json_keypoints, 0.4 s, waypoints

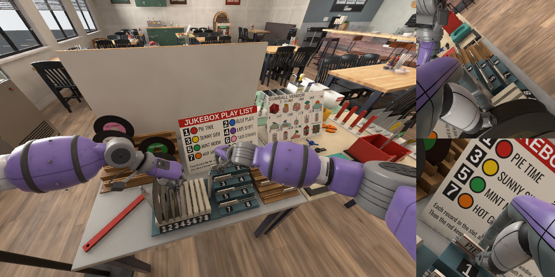R 528 -3 133, 7 4 -100, 87 49 8, 0, tips 15 39 124, 20 54 125, 4 52 125, -12 50 122. L 376 149 180, 2 -5 -100, -24 97 -6, 0, tips 15 -40 125, 21 -52 126, 4 -52 124, -12 -50 121. Base. Head 6 42. Camera 142 9 641, 73 8 -67, 11 -99 0
{"right": {"points": [519.7, -7.8, 252.5, 519.5, -7.8, 132.1, 537.0, 1.9, 133.7], "thumb": [15.3, 39.3, 124.1], "index": [20.3, 53.7, 124.7], "middle": [4.0, 51.7, 124.8], "ring": [-12.3, 50.0, 121.7]}, "left": {"points": [373.9, 156.0, 299.6, 373.5, 159.1, 179.2, 378.3, 139.8, 180.3], "thumb": [15.4, -39.6, 124.8], "index": [21.5, -52.5, 126.3], "middle": [3.7, -52.0, 123.8], "ring": [-12.3, -50.2, 120.9]}, "base": [0.0, 0.0, 0.000], "head": [0.107, 0.739]}

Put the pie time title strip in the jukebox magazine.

{"right": {"points": [519.4, -7.9, 252.8, 517.4, -9.0, 132.2, 538.4, 2.7, 134.2], "thumb": [15.5, 36.0, 124.3], "index": [20.3, 56.8, 124.9], "middle": [4.0, 54.6, 125.0], "ring": [-12.3, 53.6, 121.7]}, "left": {"points": [373.7, 156.7, 300.2, 373.0, 161.3, 179.8, 379.0, 138.6, 181.2], "thumb": [15.5, -36.2, 125.1], "index": [21.7, -55.5, 126.4], "middle": [3.6, -55.1, 124.0], "ring": [-11.9, -53.0, 121.3]}, "base": [-0.1, 0.0, 0.000], "head": [0.106, 0.738]}
